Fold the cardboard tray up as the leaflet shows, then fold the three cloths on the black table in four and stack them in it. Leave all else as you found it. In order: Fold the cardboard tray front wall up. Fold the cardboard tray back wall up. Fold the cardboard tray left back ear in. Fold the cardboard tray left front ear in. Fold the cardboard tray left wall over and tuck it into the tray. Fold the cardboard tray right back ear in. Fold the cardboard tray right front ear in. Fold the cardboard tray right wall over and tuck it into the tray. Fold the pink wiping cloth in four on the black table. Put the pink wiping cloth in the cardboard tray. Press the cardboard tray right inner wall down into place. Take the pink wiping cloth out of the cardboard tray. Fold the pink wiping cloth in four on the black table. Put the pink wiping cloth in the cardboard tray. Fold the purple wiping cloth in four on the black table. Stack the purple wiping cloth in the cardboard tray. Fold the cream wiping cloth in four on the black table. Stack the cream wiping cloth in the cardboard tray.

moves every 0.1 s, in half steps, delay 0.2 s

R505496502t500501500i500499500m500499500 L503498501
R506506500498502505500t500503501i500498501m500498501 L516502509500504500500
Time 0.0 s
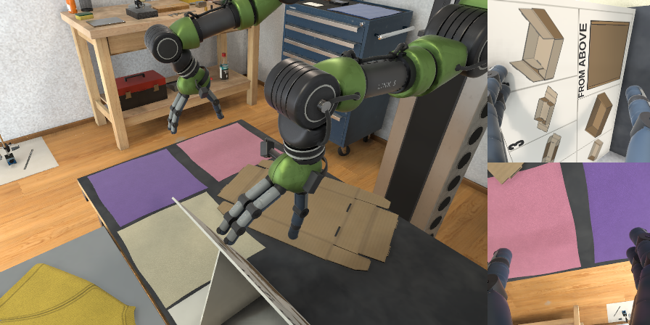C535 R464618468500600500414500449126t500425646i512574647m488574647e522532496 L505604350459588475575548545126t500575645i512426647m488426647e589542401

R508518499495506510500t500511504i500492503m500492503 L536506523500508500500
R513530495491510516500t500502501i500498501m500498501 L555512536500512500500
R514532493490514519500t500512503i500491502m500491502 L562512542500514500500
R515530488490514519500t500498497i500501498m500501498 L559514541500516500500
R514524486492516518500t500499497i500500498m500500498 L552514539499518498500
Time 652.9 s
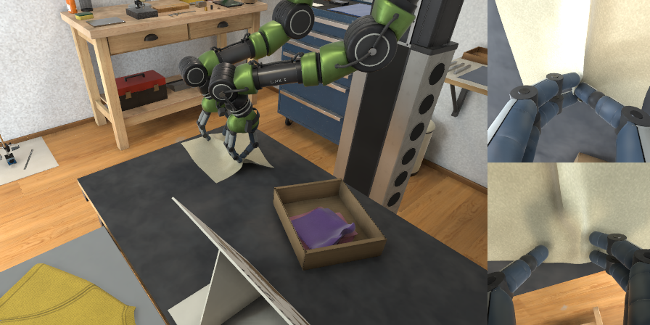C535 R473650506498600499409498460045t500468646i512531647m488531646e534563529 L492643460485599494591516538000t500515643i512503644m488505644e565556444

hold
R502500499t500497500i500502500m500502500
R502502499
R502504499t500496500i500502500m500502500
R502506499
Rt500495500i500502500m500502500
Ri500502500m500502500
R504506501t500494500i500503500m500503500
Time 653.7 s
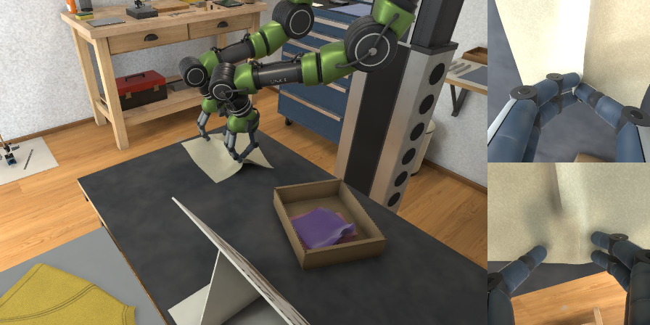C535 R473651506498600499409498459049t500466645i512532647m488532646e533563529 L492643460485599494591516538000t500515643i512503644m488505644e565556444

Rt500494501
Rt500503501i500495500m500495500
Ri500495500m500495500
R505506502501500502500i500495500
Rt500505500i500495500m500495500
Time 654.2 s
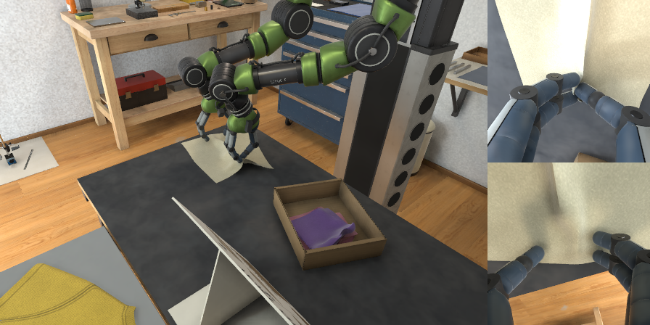C535 R473651506499600499409498460051t500464645i512533647m488533646e533563529 L492643460485599494591516538000t500515643i512503644m488505644e565556444

Ri500495500m500495500
Rt500505500i500495500
R502504499i500495500m500495500
Rt500504500i500495500m500496500
R502506499t500504500i500495500m500496500
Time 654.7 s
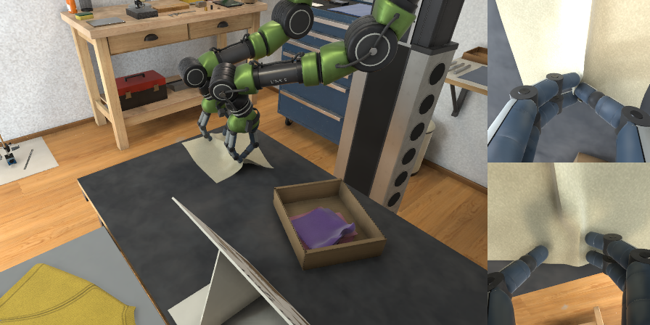C535 R474651506499600500409499459040t500469645i512526647m488526646e533563529 L492643460485599494591516538000t500515643i512503644m488505644e565556444

Ri500495500m500496500
Rt500504501i500495500m500496500
Ri500495500m500496500
Rt500503501i500495500m500496500
Rt500504500i500495500m500496500
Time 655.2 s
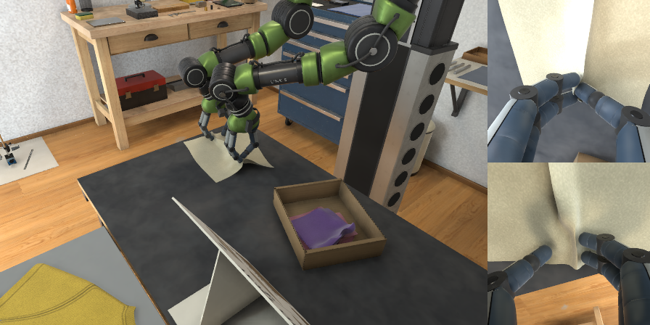C535 R474651506498600500409498459029t500473645i512519647m488520646e533563529 L492643460485599494591516538000t500515643i512503644m488505644e565556444

Rt500504500i500495500m500496500
Rt500504500i500495500m500496500
R503504501t500503501i500495500m500496500
Rt500503501i500495500m500496500
R503506501t500503501i500495500m500496500
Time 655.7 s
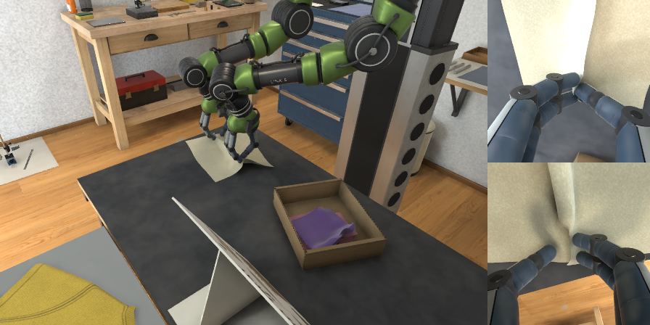C535 R473651506498600499409498459018t500478645i512512647m488515646e533563529 L492643460485599494591516538000t500515643i512503644m488505644e565556444

Rt500504500i500495500m500496500
Rt500504500i500495500m500496500
Rt500504500i500495499m500496500
Rt500503501i500495500m500495500
R504504501t500503501i500496500
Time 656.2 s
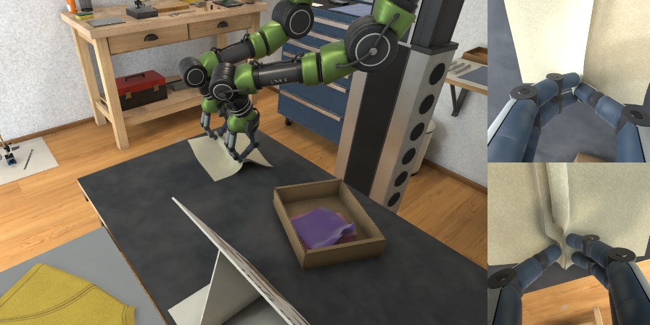C535 R473651506498600499409498459006t500484645i512505647m488509646e533563529 L492643460485599494591516538000t500515643i512503644m488505644e565556444

R504506501t500503501m500495500
Rt500504500m500495500
Rt500499500m500494500
R503506501t500503499i500496499m500497499
Rt500507497i500493497m500495497
Rt500510496i500492496m500494496
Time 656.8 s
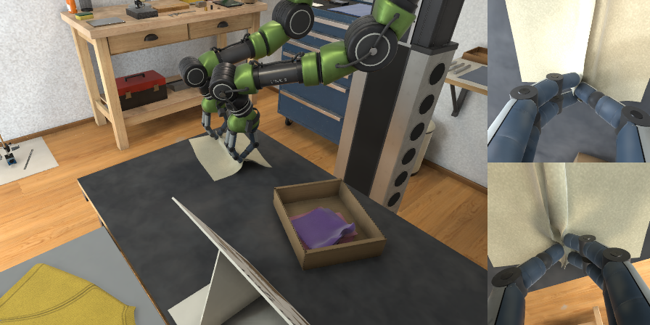C535 R473651506498600499409498459000t500486646i512503647m488504647e533563529 L492643460485599494591516538000t500515643i512503644m488505644e565556444

hold
R504504501500500500500t500509497
R504506501
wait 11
R504502501498502505500t500514495i500489495m500490496 L502498499501500497500
R504498501497502510500t500519491i500485492m500486493 L500498500502500495500
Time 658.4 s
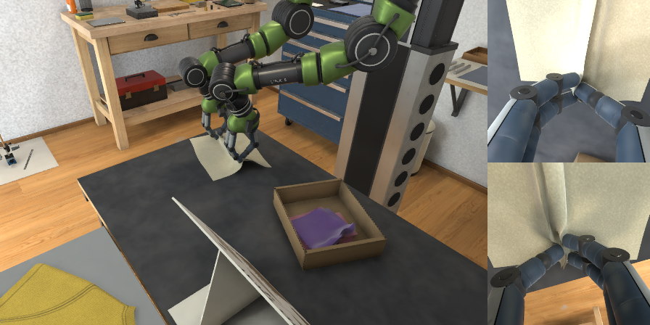C535 R473651506498600499409498459000t500487645i512501647m488504646e533563529 L492643460485599494591516538000t500515643i512503644m488505644e565556444

R504494501496504512500i500484492m500485493 L500498500504502492500
R504488501494504513500t500519491 L502498499502502493500
R504484501494504513500 L504498499499502498500
R504482501494502513500 L504496499498500505500
R504480501496500512500 L504494501496500508500
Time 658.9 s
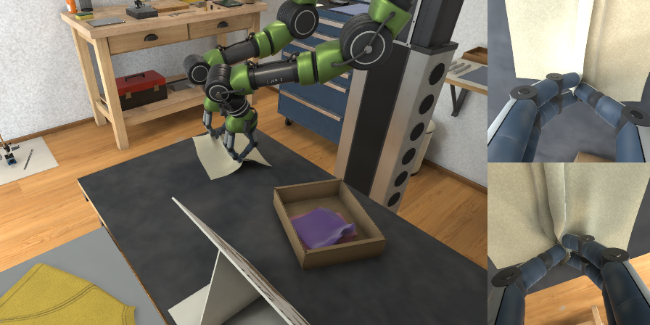C535 R473650506491600496408491462000t500488644i512501647m488502646e537563530 L492643460489599495592512538000t500515643i512503644m488505644e562555444

R503478501496500512500 L504492501497500510500
R503478501496500512500 L502492499495500510500
R502478499495500510500 L502490499496500512500
R502476499496502512500 L501488497495502515500
R502474499495504515500 L499484498495504515500
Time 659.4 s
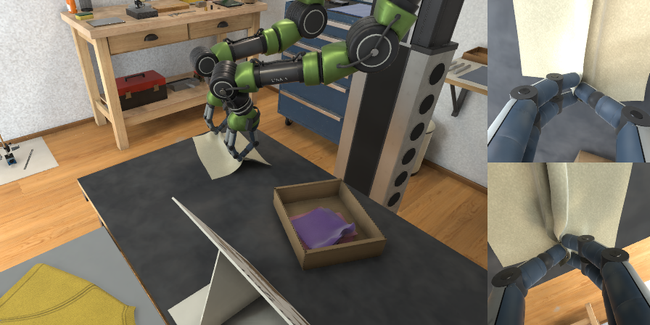C535 R474645506483598493409481463000t500488644i512501647m488502646e544564533 L492642460483598493591518538000t500515643i512503644m488505644e566557444

R504472501495506517500 L497478499495506517500
R506470500493506517500 L497472497493506517500
R506468500493506517500 L496470495493506517500
R506468498493506517500 L494468494493506517500
R504468499495508515500 L491468493495508515500
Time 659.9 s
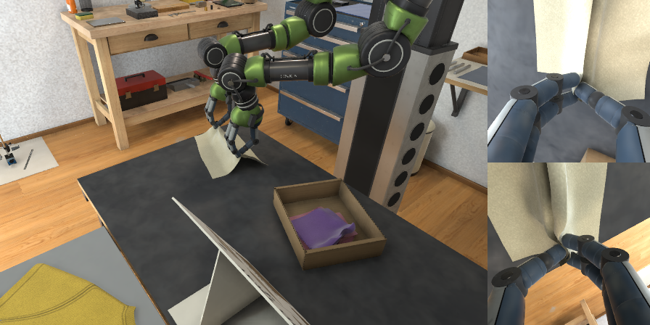C535 R473640506472595490411470467000t500488644i512501647m488502646e552563536 L491637460472595490589530534000t500515643i512503644m488505644e573559444

R506468498496512514500 L489466493496512514500
R506466498496514512500 L487466492496514512500
R508466497496514514500 L484466491496514512500
R507464495496514514500 L481466490496514512500
R509466495496514514500 L481466490496514514500
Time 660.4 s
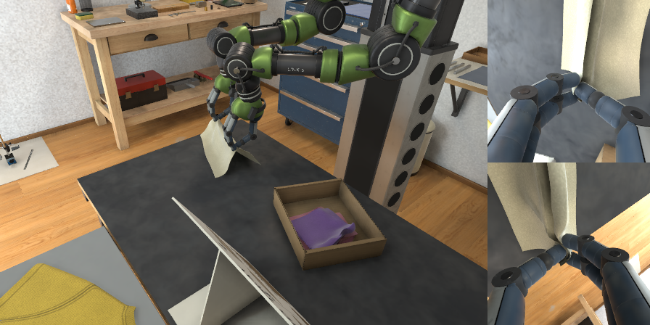C535 R474633506461591489412460475000t500488644i512501647m488502646e559562539 L488630458461592489588540525000t500515643i512503644m488505644e578561443

R509468495496514512500 L481468490496514514500
R509472497498514511500 L481470490496514514500
R509474497497516510500 L481474490497516510500
R509478497499518509500 L481476490499518509500
R509480495498520507500 L480480492498520507500
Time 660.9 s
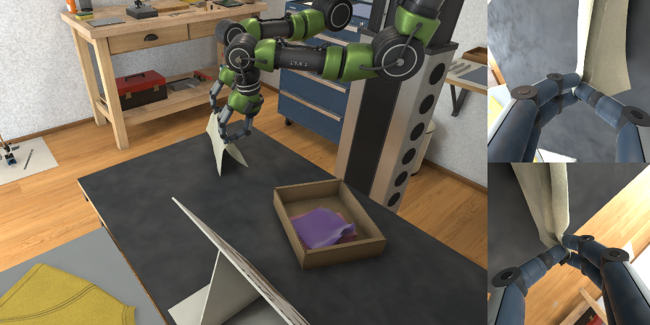C535 R475626505452587492414451485000t500488644i512501647m488502646e565561542 L483623456451587491586549515000t500515643i512503644m488505644e580561442

R509480495500518506500 L480480492500520506500
R511482496500518506500 L479482495500520506500
R513482495500518506500 L477482495500518506500
R514486497500520506500 L477484495498518507500
R511486496500520506500 L477486495498518507500
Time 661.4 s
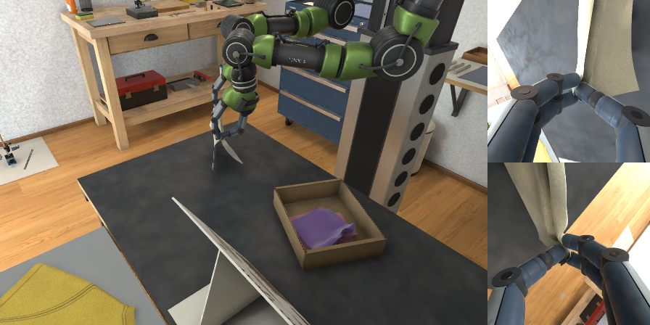C535 R477622504447584498416447497000t500489644i512501647m488502646e567560545 L478619455447585499585553503000t500515643i512504644m488505644e579561442

R509492497 L484490497
R506496498499506503500 Lt500487495
L500498500500502500500
hold
hold
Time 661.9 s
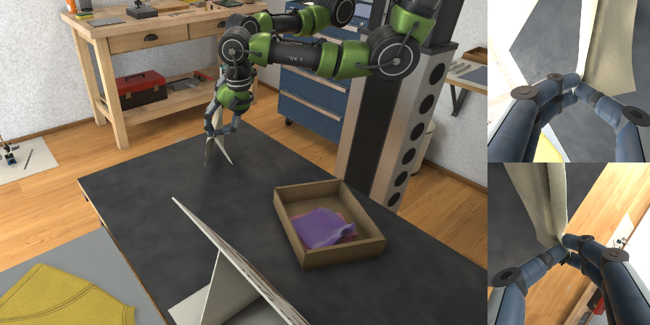C535 R478620504444583504417444506000t500489644i512501647m488502646e568559548 L474617454444583503583556494000t500515643i512504644m488505644e577560442

hold
hold
hold
hold
hold
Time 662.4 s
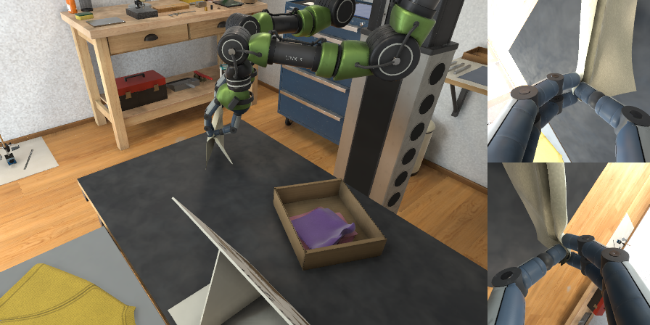C535 R478620504444583504418444506000t500489644i512501647m488502646e568559548 L474617454444583503583556494000t500515643i512504644m488505644e577560442

hold
hold
hold
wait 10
R487504500501500502500 L487506500501500502500
R471510502501500504500 L471512502501500504500
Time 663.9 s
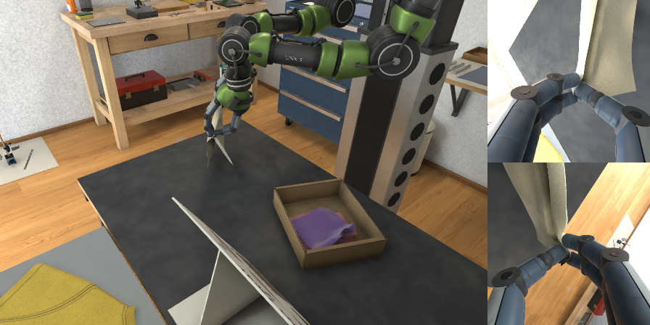C535 R478620504444583504418444506000t500489644i512501647m488502646e568559548 L474617454444583503583556494000t500515643i512504644m488505644e577560442

R463516503500500506500 L463516503502500506500
R463516503 L463516503500500506500
R472518504500500506500 L471516502500500506500
R478514504500500506500 L477514502500500506500
R488516502500500506500 L488514502500500506500
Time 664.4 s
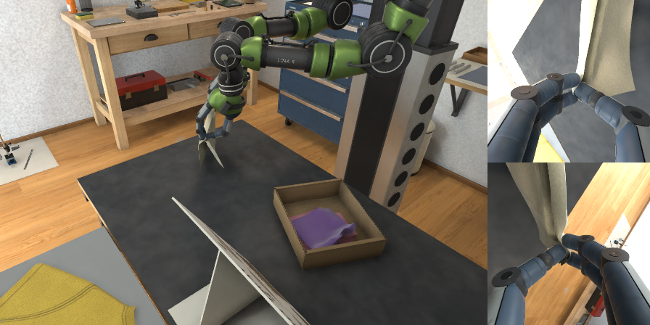C535 R472623504442581504419442506000t500489644i512501647m488502646e566560545 L468620454442581504581558494000t500515643i512504644m488505644e572559442

R494514500500500506500 L494514500500500506500
R500516500 L500514500
R506514498501500504500 L506516498499500504500
R510514499501500504500 L512514498
R515512499 L516512498501500504500
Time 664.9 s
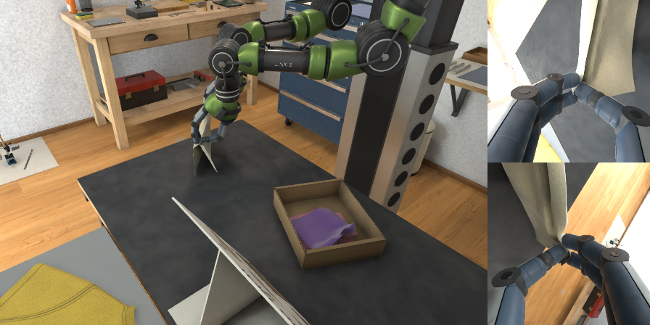C535 R469626504438579504421438506000t500489644i512501647m488502646e565561544 L465624455439579504579561494000t500515643i512504644m488505644e571558442

R519510500 L519510500
R521508499499500503500 L521508499
R525508498 L523508498499500503500
R527506499501500502500 L527506497
R529506498501500502500 L529506498
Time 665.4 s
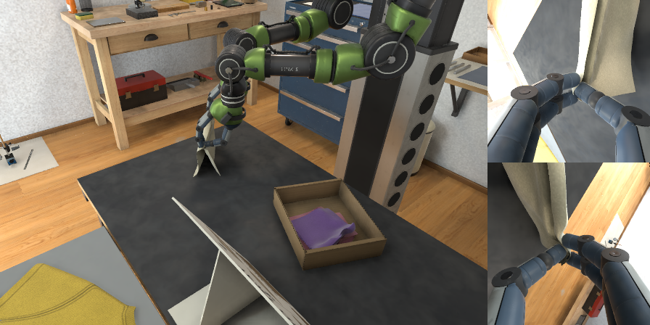C535 R472629504437578504423437506000t500489644i512501647m488502646e566560546 L468626455437578504577563495000t500515643i512504644m488505644e574560442

R529504498 L529506498501500502500
R529506498 L531506497
R529506498501500502500 L529504498
R529506498 L529506498
R529506498 L527506499
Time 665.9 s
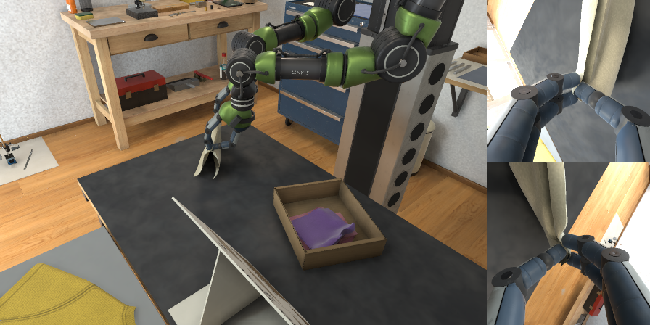C535 R478630504436577505423436505000t500489644i512501647m488502646e569559550 L474628454436577504577564495000t500515643i512504644m488505644e580561441

R530504500 L529506498
R529504498 L529504498
R529504498 L529504498
R529506498 L529506498
R529504498 L529506498
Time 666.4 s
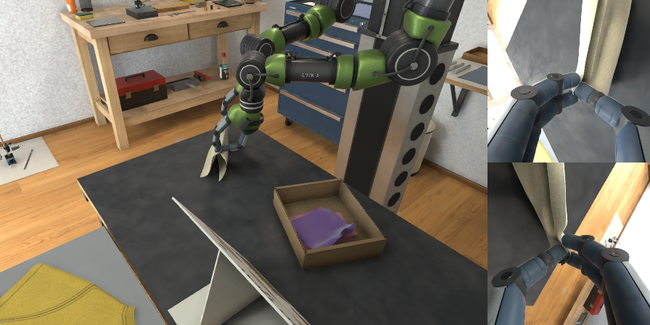C535 R484632503436576505424436505000t500489644i512501647m488502646e570557555 L480629454436577504577564495000t500515643i512504644m488505644e586562441

R527504499 L527506499
R519502500 L521504499
hold
hold
hold
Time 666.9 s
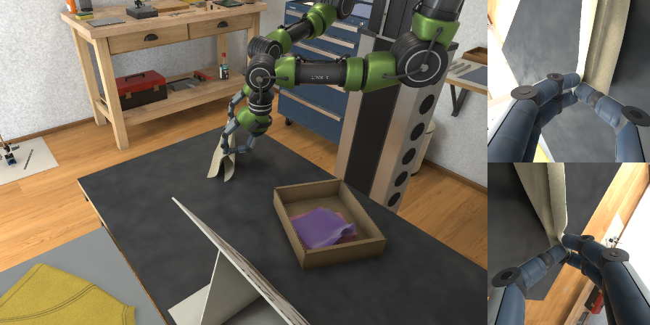C535 R489633503436576505424435505000t500489644i512501647m488502646e571556559 L485630453436577504577564495000t500515643i512504644m488505644e591563440

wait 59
R504500499
R510502499 L510502499
R518506498 L518506498
R525508499499500498500 L525510498
R527510499 L527510499
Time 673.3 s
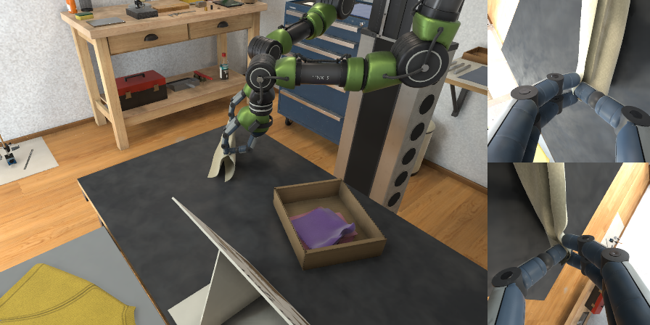C535 R489633503436576505424436505000t500489644i512501647m488502646e571556559 L485631453436577504577564495000t500515643i512504644m488505644e592563440

R527510499 L527510499
R527512497 L527512499499500498500
R525512499499500498500 L525512498
R525514499 L525514498
R525514499 L525516498
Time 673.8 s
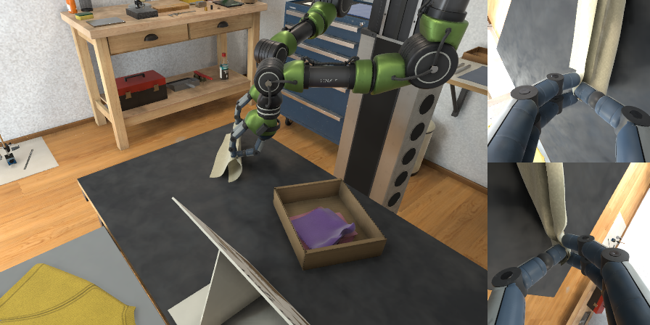C535 R494635502436577505423436506000t500489644i512501647m488502646e570555563 L490633453436577504577564495000t500515643i512504644m488505644e596563439

R525514498 L525516498499500498500
R523514498499500498500 L523516498
R523514498 L523518498
R523516498 L523518498
R523516498 L523518498501500497500
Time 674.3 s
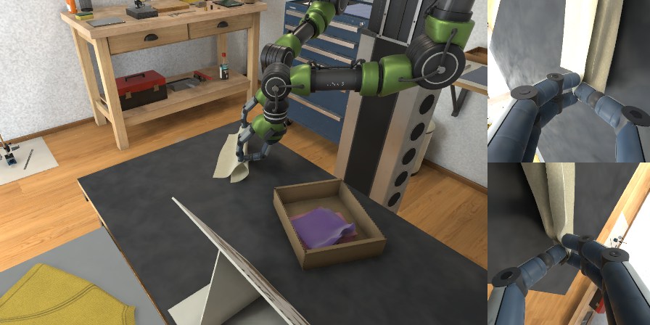C535 R499638502437578505423437506000t500489644i512501647m488502646e568554566 L495636453437578504578563494000t500515643i512504644m488505644e600564439

R523516498499500498500 L523518498
R523516498 L523518498
R523518498 L523520498499500498500
R523518498501498496500 L523520498
R523516498 L523520498499500496500
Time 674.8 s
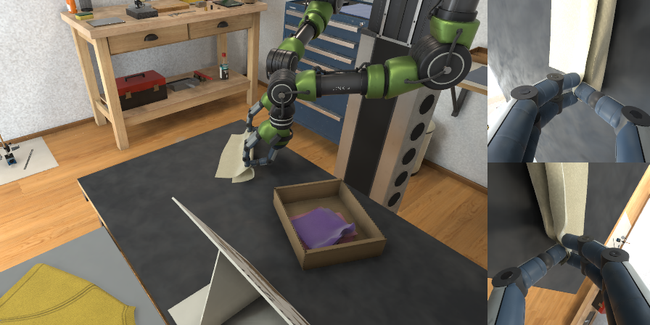C535 R504642502438578505422438506000t500489644i512501647m488502646e565554569 L500641452438579504579562495000t500515643i512504644m488505644e603564438

R523516498501500496500 L523520498
R523516498499500496500 L523518498501500496500
R521514499499500496500 L521516499501500496500
R518510498498500494500 L520514497501500496500
R518508498500500494500 L518512498500500494500
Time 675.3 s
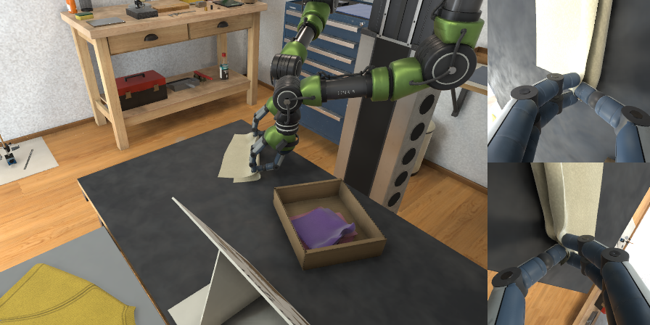C535 R509646502440580504420440506000t500489644i512501647m488502646e562554570 L505645452440580504580560494000t500515643i512504644m488505644e605563438

R516508498500500494500 L518510498
R516508498500500494500 L516508498500500494500
R515506499 L515508499498500494500
R513504500500500494500 L513506500498500494500
R509502501
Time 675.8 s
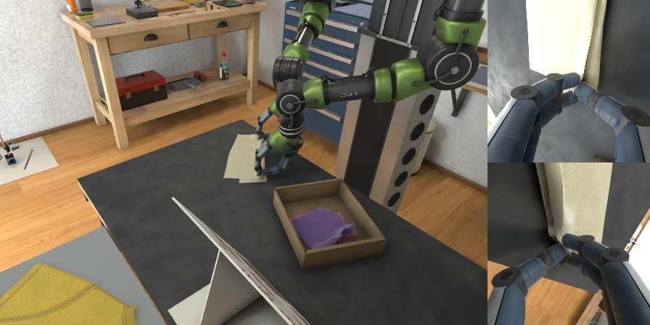C535 R512648501443582504418443506000t500489644i512501647m488502646e561554571 L508648452443582504582557494000t500515643i512504644m488505644e606563438

hold
hold
R502500499
L502500499
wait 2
Rt500516493i500487493m500489494
Rt500510496i500496496m500496497
Rt500503500i500506499m500505500
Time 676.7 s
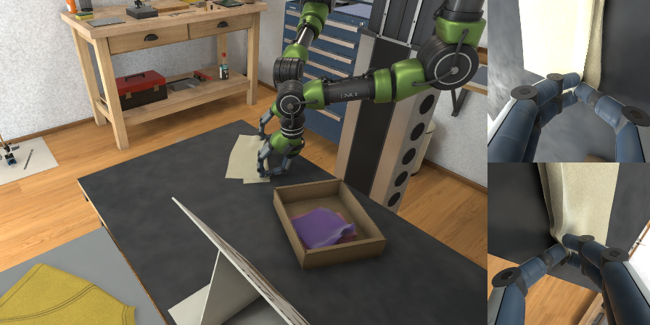C535 R514649501446584504416446506000t500489644i512501647m488502646e561554571 L510649452445584503584555494000t500515643i512504644m488505644e606563438

Rt500500502i500509500m500508501
Rt500498502i500508501m500507501
hold
Rt500496500i500505500m500505500
R502498499m500503500
R504496499t500495500i500505500m500505500
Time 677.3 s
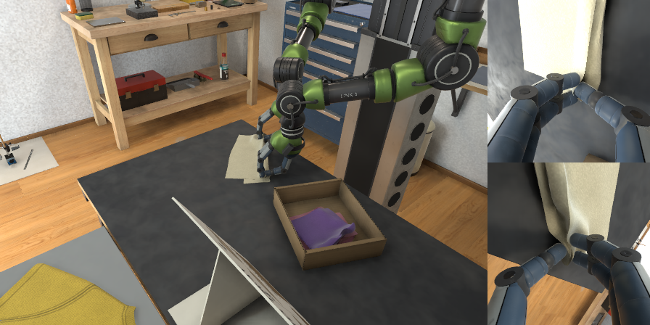C535 R514649501446584504416446506006t500488646i512511647m488511647e561554571 L510649452445584503584555494000t500515643i512504644m488505644e606563438

R506496500
R506496500t500495500i500505500m500505500
R506496500
R506490500499502498500
R506484500500504494500
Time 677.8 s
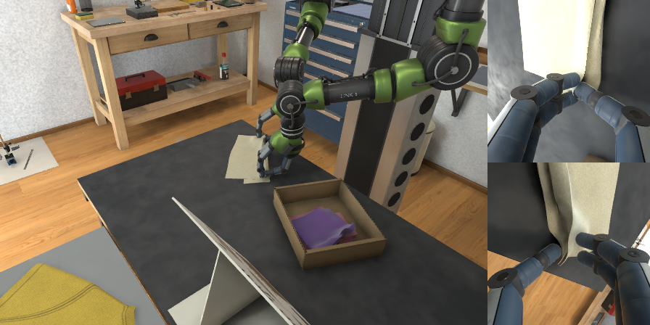C535 R515648501446584504416446506018t500482646i512517647m488517647e560554571 L510649452445584503584555494000t500515643i512504644m488505644e606563438

R504476501498504488500i500501500
R504470499499504485500
R502466499498506484500
R502464499499506485500
R497468499500512487500
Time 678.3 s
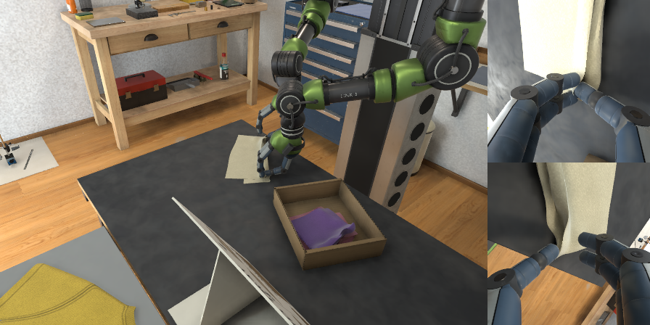C535 R516644501452587504413451508021t500480646i512519647m488519647e563554571 L510649452445584503584555494000t500515643i512504644m488505644e606563438

R493472498501520491500
R483476493502528493500
R473478489504534494500
R460480484504536494500
R453482481504536494500
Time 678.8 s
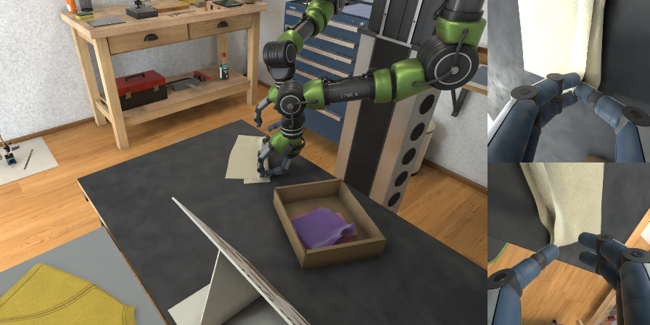C535 R514638501460591510411459520022t500480646i512519647m488519647e567554567 L510649452445584503584555494000t500515643i512504644m488505644e606563438

R446484479502534495500
R443484476503534497500
R443488476505534496500
R444490475504534494500
R448494468504536494500
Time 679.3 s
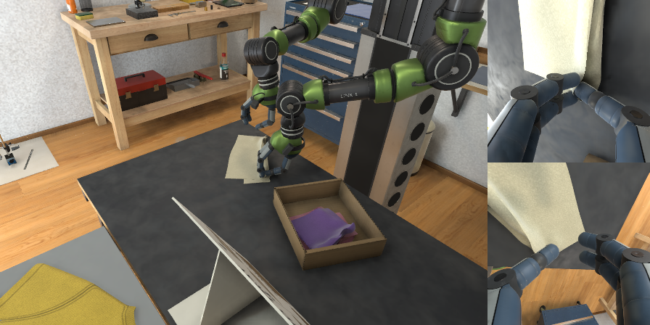C535 R503634496468592522418461542022t500480646i512519647m488519647e564559556 L510649451445584503584555494000t500515643i512504644m488505644e606563438

R452498460505536496500
R455500446507538495500
R458502430507538495500
R463502415507538495500
R468502405506536498500
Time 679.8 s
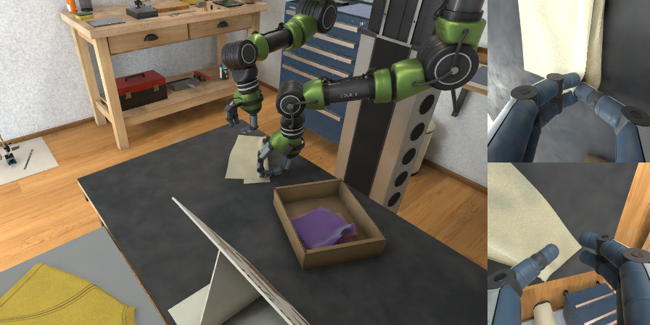C535 R493634488480592533430462561022t500480646i512519647m488519647e553563542 L510649451445584503584555494000t500515643i512504644m488505644e606563438

R476504402505536496500
R485504404505538496500
R494506411505538496500
R502506421505538496500
R513510434505534496500
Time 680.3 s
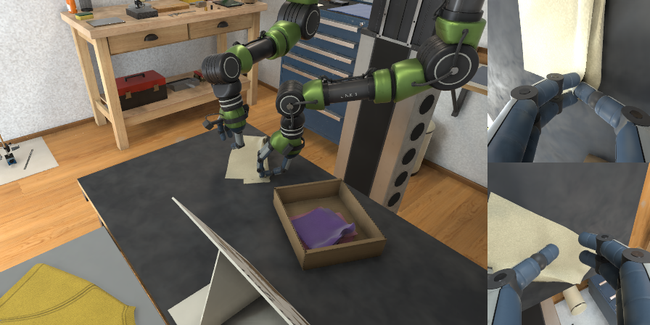C535 R487635468493590542449460576022t500480646i512519647m488519647e537563525 L510649451446584503584555494000t500515643i512504644m488505644e606563438

R521512446503528497500
R530518453501522497500
R534520458501520497500
R534524465501520497500
R529524473502520499500
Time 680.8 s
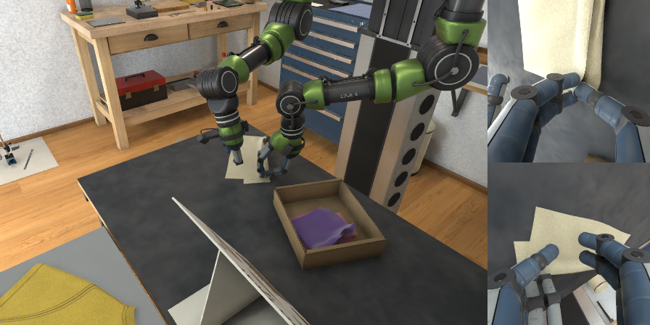C535 R491638455505589546466459584022t500480646i512519647m488519647e530560513 L510649451445584503584555494000t500515643i512504644m488505644e606563438

R523526481502516499500
R517524490
R513522495
R511520500
R509520501
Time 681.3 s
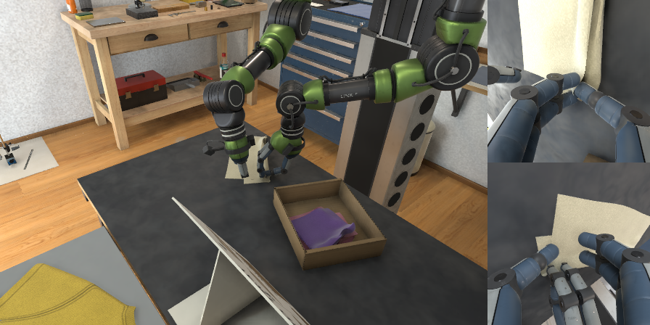C535 R496643449512588547475457587022t500480646i512519647m488519647e529559508 L510649451445584503584555494000t500515643i512504644m488505644e606563438

R508520504
R507516502
hold
hold
hold
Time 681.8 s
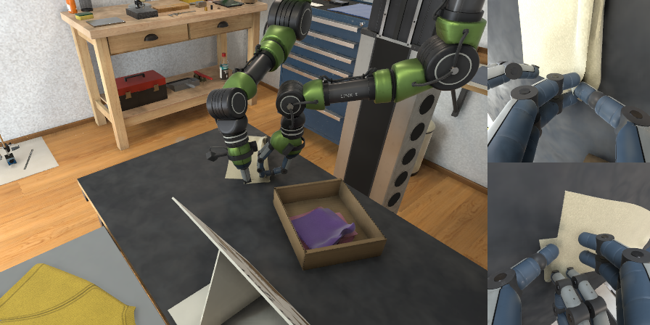C535 R497648450512588546475457587022t500480646i512519647m488519647e528559507 L510649451445584503584555494000t500515643i512504644m488505644e606563438

hold
hold
R501498502
R501498504
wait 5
R500502500
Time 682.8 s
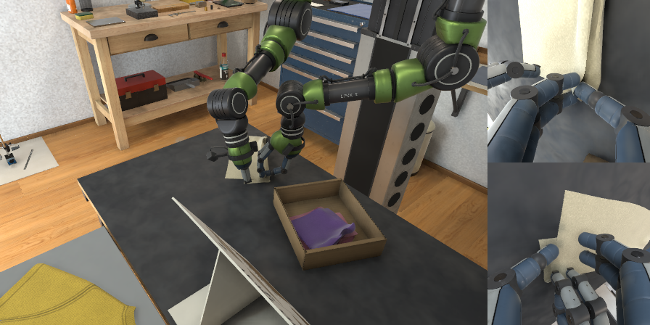C535 R498648450512588546475457587022t500480646i512519647m488519647e529559508 L510649451445584503584555494000t500515643i512504644m488505644e606563438

R500504500
R500506500
R503508501
hold
R503502501
Rt500499500
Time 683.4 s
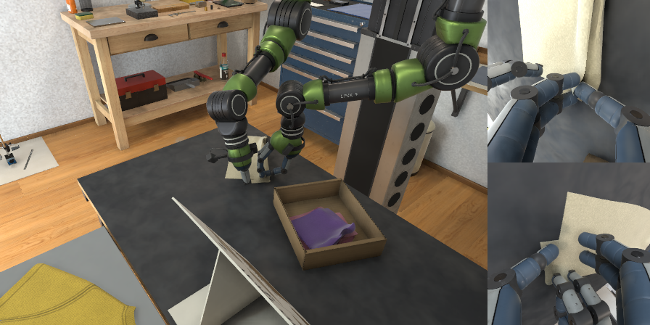C535 R497649450512588546475458587021t500481645i512519647m488519647e528558507 L510649451445584503584555494000t500515643i512504644m488505644e606563438

hold
Rt500498500
R501500502
R494500502
R489500504t500498501
R484500503t500497501
R484500503
R484500503
R482500504t500497501
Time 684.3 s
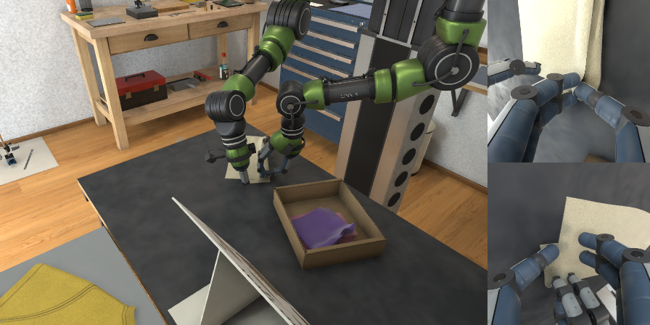C535 R496649450512588546475458587021t500481645i512519647m488519647e527558507 L510649451445584503584555494000t500515643i512504644m488505644e606563438

R482502504
R482502504500500500500
R482502504
R483502506
R483502506t500497502
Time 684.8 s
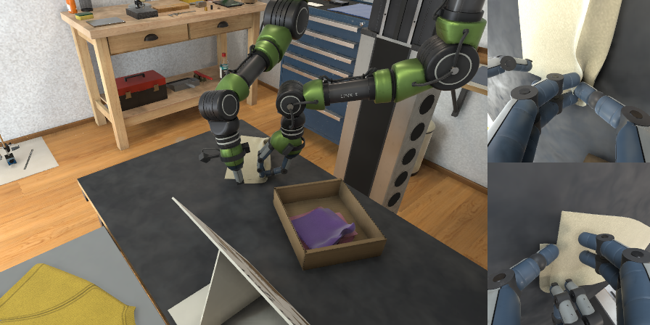C535 R492649450512588546475458587021t500480645i512519647m488519647e525557505 L510649451445584503584555494000t500515643i512504644m488505644e606563438

R483502506
R482502504 Lt500487494
R482502504
R482504504t500496501
R485504505
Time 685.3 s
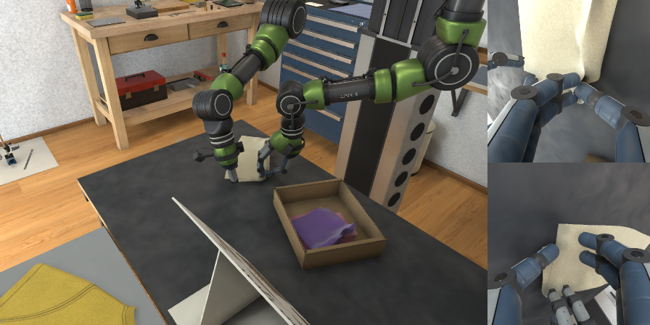C535 R488649451512588546475458587021t500481646i512519647m488519647e523557504 L510649451445584503584555494000t500515643i512504644m488505644e606563438

R489502504
R493502505t500495501
hold
Rt500495501
hold
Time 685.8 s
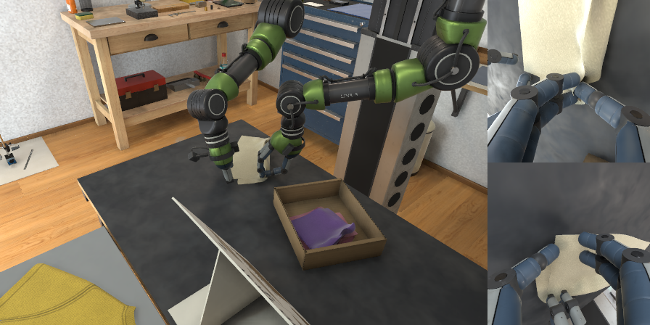C535 R486649451512588546475458587021t500481646i512519647m488519647e522556503 L510649451445584503584555494000t500515643i512504644m488505644e606563438

L501498502
R503494501 L501492502
R504486501t500495501 L501486502
R506482500 L503484501
R508482499t500501500 L503484501
R515486499496500501500t500503499 L503484501
